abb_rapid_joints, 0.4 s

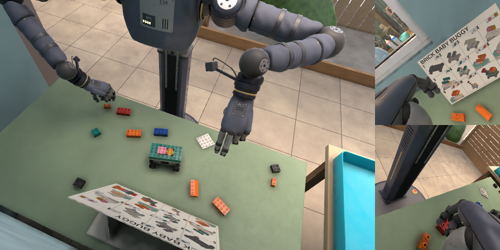R joints 71 69 -125 120 100 -35 -86, 231 -227 60, 0 0 -100, -45 89 0, 36, tips 15 12 125, 15 82 125, 6 44 75, -10 40 66, -22 39 60. L joints 50 85 -45 132 63 -70 49, 446 328 334, 0 0 -100, -100 0 0, 76, tips 15 -1 124, 24 -92 125, 7 -92 125, -10 -41 66, -21 -39 59. Torso joints 756. Base. Camera 831 290 883, -58 -11 -81, -29 96 8
T_ROB_R: MoveAbsJ [70.5,68.6,-125.5,120.4,99.7,-35.0,-86.4], vmax, fine, tool0;
T_ROB_R: g_MoveTo 36.2;
T_ROB_R: Set_thumb [15.3,11.7,124.5];
T_ROB_R: Set_index [15.2,82.1,125.5];
T_ROB_R: Set_middle [6.2,43.7,74.6];
T_ROB_R: Set_ring [-9.7,40.1,66.4];
T_ROB_R: Set_little [-21.5,38.7,59.7];
T_ROB_L: MoveAbsJ [49.6,84.7,-45.0,132.2,63.2,-70.3,49.5], vmax, fine, tool0;
T_ROB_L: g_MoveTo 76.1;
T_ROB_L: Set_thumb [15.1,-0.9,124.1];
T_ROB_L: Set_index [24.0,-91.9,125.3];
T_ROB_L: Set_middle [6.6,-92.1,124.9];
T_ROB_L: Set_ring [-10.0,-40.6,66.0];
T_ROB_L: Set_little [-21.2,-38.6,59.2];
Set_torso [756.0];
Set_base [0.0,0.0,0.0];

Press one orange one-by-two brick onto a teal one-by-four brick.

T_ROB_R: MoveAbsJ [66.7,65.7,-124.9,116.1,101.1,-32.5,-89.1], vmax, fine, tool0;
T_ROB_R: g_MoveTo 27.5;
T_ROB_R: Set_thumb [15.4,17.8,124.5];
T_ROB_R: Set_index [15.2,74.7,125.5];
T_ROB_R: Set_middle [6.2,43.7,74.8];
T_ROB_R: Set_ring [-9.8,40.1,66.5];
T_ROB_R: Set_little [-21.3,38.6,59.6];
T_ROB_L: MoveAbsJ [49.5,84.7,-45.1,132.1,63.1,-70.2,49.5], vmax, fine, tool0;
T_ROB_L: g_MoveTo 75.8;
T_ROB_L: Set_thumb [15.3,-0.3,124.3];
T_ROB_L: Set_middle [6.6,-92.0,124.9];
T_ROB_L: Set_ring [-10.0,-41.0,65.4];
T_ROB_L: Set_little [-20.9,-38.7,59.2];
Set_base [0.1,0.0,0.0];
